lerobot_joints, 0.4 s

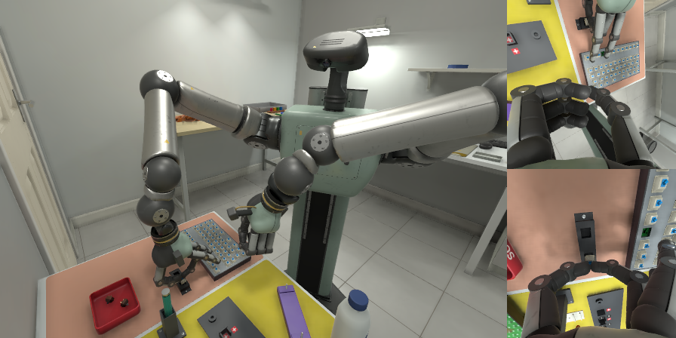R joints -51 138 31 108 -53 26 -3, 482 -309 28, -13 9 -99, -85 51 15, 0, tips 0 -11 128, 23 96 134, 0 6 129, -23 96 134. L joints 120 9 -110 108 -34 23 -115, 410 -164 150, -11 -48 -87, -70 -58 41, 0, tips 0 -1 145, 23 -11 108, 0 -12 108, -23 -11 108. Torso joints 608. Base. Camera 846 9 540, -87 -30 -39, -34 94 2
{"right_j1.pos": -51.2, "right_j2.pos": 137.7, "right_j3.pos": 30.9, "right_j4.pos": 107.5, "right_j5.pos": -52.9, "right_j6.pos": 26.4, "right_j7.pos": -2.6, "right_grip.pos": 0, "right_thumb_x.pos": 0.0, "right_thumb_y.pos": -10.5, "right_thumb_z.pos": 127.7, "right_index_x.pos": 23.0, "right_index_y.pos": 96.0, "right_index_z.pos": 134.2, "right_middle_x.pos": 0.0, "right_middle_y.pos": 6.0, "right_middle_z.pos": 129.4, "right_ring_x.pos": -23.0, "right_ring_y.pos": 95.8, "right_ring_z.pos": 134.3, "left_j1.pos": 120.3, "left_j2.pos": 8.9, "left_j3.pos": -110.3, "left_j4.pos": 107.8, "left_j5.pos": -34.0, "left_j6.pos": 22.5, "left_j7.pos": -114.7, "left_grip.pos": 0, "left_thumb_x.pos": 0.0, "left_thumb_y.pos": -0.6, "left_thumb_z.pos": 144.9, "left_index_x.pos": 23.0, "left_index_y.pos": -10.9, "left_index_z.pos": 108.5, "left_middle_x.pos": 0.0, "left_middle_y.pos": -11.6, "left_middle_z.pos": 108.0, "left_ring_x.pos": -23.0, "left_ring_y.pos": -11.3, "left_ring_z.pos": 108.4, "t1.pos": 608.4, "forward.pos": 0.0, "left.pos": 0.0, "turn_left.pos": 0.0}

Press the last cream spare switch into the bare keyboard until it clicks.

{"right_j1.pos": -42.4, "right_j2.pos": 133.2, "right_j3.pos": 31.2, "right_j4.pos": 120.5, "right_j5.pos": -56.8, "right_j6.pos": 21.3, "right_j7.pos": 3.8, "right_grip.pos": 0, "right_thumb_x.pos": 0.0, "right_thumb_y.pos": -6.0, "right_thumb_z.pos": 125.9, "right_index_x.pos": 23.0, "right_index_y.pos": 92.1, "right_index_z.pos": 137.1, "right_middle_x.pos": 0.0, "right_middle_y.pos": -1.6, "right_middle_z.pos": 125.1, "right_ring_x.pos": -23.0, "right_ring_y.pos": 92.0, "right_ring_z.pos": 137.2, "left_j1.pos": 120.3, "left_j2.pos": 8.8, "left_j3.pos": -110.3, "left_j4.pos": 107.8, "left_j5.pos": -34.0, "left_j6.pos": 22.5, "left_j7.pos": -114.7, "left_grip.pos": 0, "left_thumb_x.pos": 0.0, "left_thumb_y.pos": -0.7, "left_thumb_z.pos": 144.8, "left_index_x.pos": 23.0, "left_index_y.pos": -10.7, "left_index_z.pos": 107.9, "left_middle_x.pos": 0.0, "left_middle_y.pos": -11.4, "left_middle_z.pos": 107.9, "left_ring_x.pos": -23.0, "left_ring_y.pos": -12.0, "left_ring_z.pos": 108.2, "t1.pos": 608.9, "forward.pos": 0.0, "left.pos": 0.0, "turn_left.pos": 0.0}
